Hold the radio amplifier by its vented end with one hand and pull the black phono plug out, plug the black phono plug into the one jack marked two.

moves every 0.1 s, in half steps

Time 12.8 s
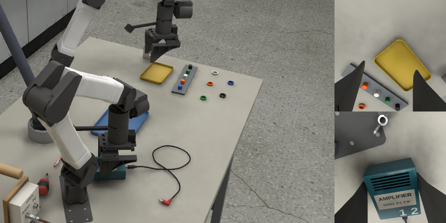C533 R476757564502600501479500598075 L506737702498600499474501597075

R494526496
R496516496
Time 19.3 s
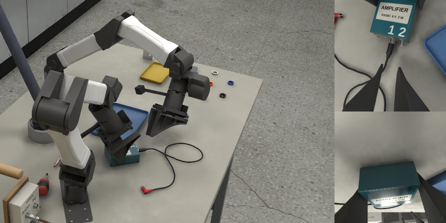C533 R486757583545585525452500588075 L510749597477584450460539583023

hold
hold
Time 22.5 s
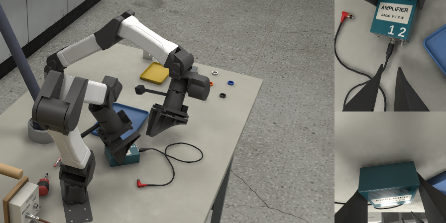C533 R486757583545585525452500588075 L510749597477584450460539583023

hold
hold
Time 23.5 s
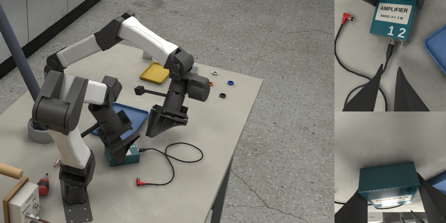C533 R485757583546586524454500589075 L509751596475583450464539584023

R494500496500514500500 L474538470500518500500
R492498497502514500500 L476540466500508500500
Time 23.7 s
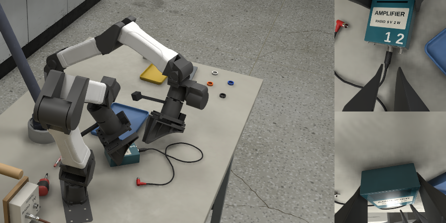C533 R484758583547586522458500591075 L506754593473583452468539586023

R490496495 L484536469
R488496495 L488538477
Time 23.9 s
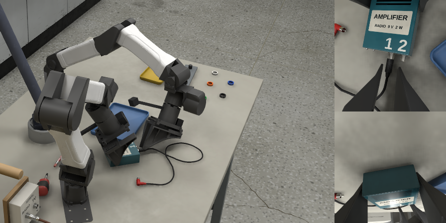C533 R483757582547586521460499592075 L505757590473583452469540586023

R490496497 L493530482
R494498496500502500500 L493522488
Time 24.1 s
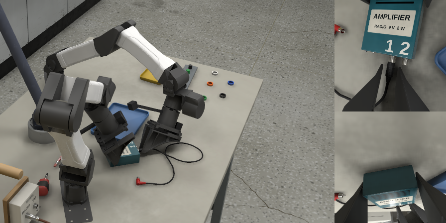C533 R482757582547586522460499592075 L505759589473583451469540586023

R498500496
L494514494
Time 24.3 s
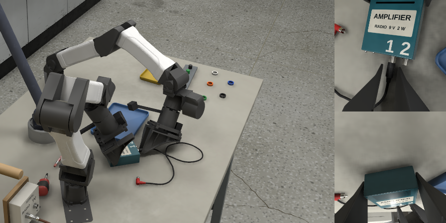C533 R482757582547586521461499592075 L505759588473583451468540586023

hold
hold
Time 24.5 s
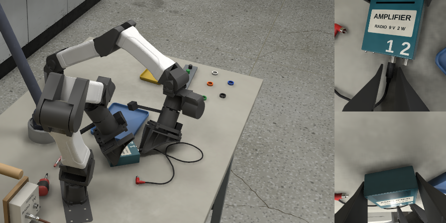C533 R482757582547586521461499592075 L505759588473583451468540586023

hold
hold
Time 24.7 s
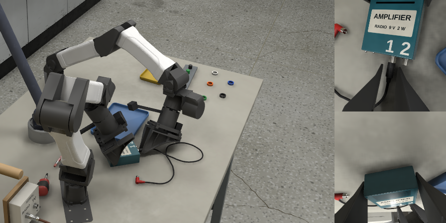C533 R482757582547586521461499592075 L505759588473583451468540586023

hold
hold
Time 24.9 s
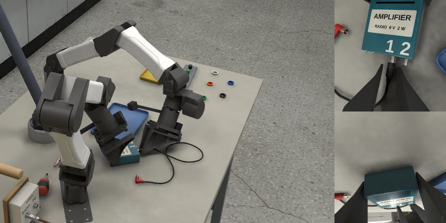C533 R482757582547586521461499592075 L505759588473583451468540586023

hold
hold
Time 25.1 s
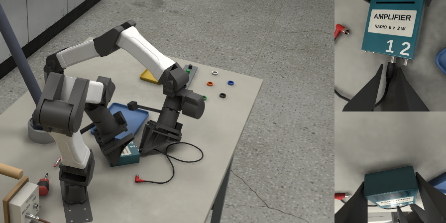C533 R482757582547586521461499592075 L505759588473583451468540586023

hold
hold
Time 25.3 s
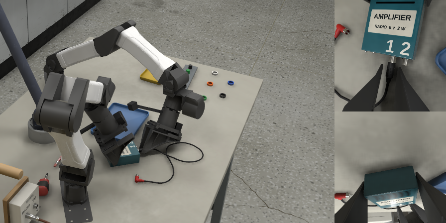C533 R482757582547586521461499592075 L505759588473583451468540586023

hold
hold
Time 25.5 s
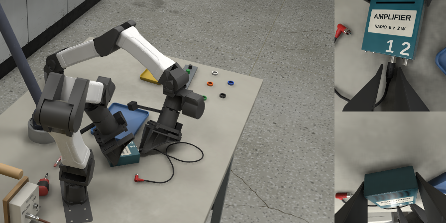C533 R482757582547586521461499592075 L505759588473583451468540586023

hold
R500500498500500498460 L494514494502500502477
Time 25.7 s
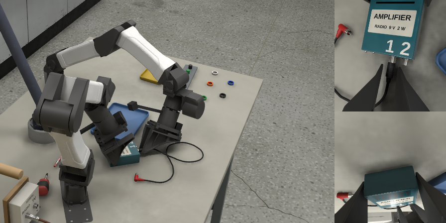C533 R482757582547586521461499592075 L505759588473583451468540586023

R500500498500500498460
R500500498500500500460
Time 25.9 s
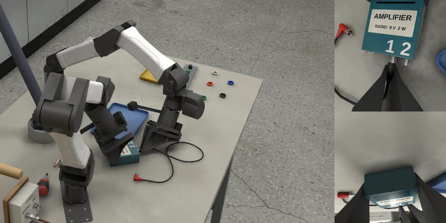C533 R482757582547586521461499592070 L505759588473583452468540586010

R500500498500500500490
R500500498500500500490
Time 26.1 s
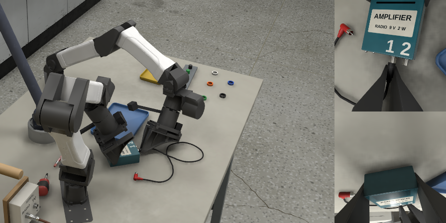C533 R482757582547586521461499592069 L505759588473583452468540586010

R500500498500500500490
hold
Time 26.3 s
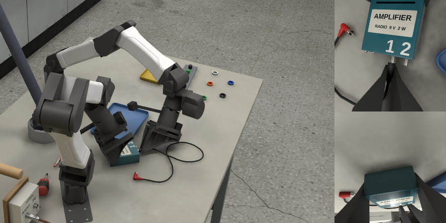C533 R482757582547586521461499592069 L505759588473583452468540586010

hold
hold
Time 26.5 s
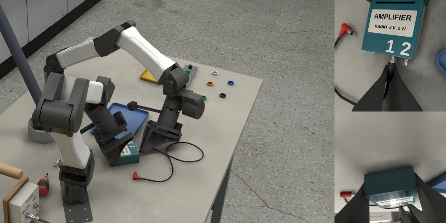C533 R482757582547586521461499592069 L505759588473583452468540586010

hold
hold
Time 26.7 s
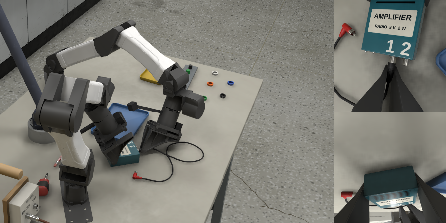C533 R482757582547586521461499592069 L505759588473583452468540586010

hold
hold
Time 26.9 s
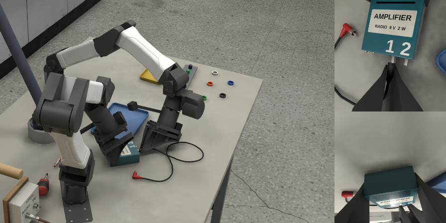C533 R482757582547586521461499592069 L505759588473583452468540586010

hold
hold
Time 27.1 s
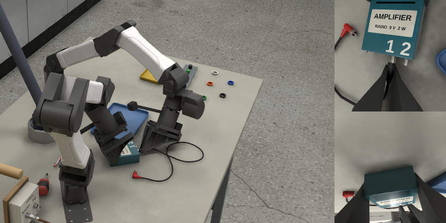C533 R482757582547586521461499592069 L505759588473583452468540586010

hold
hold
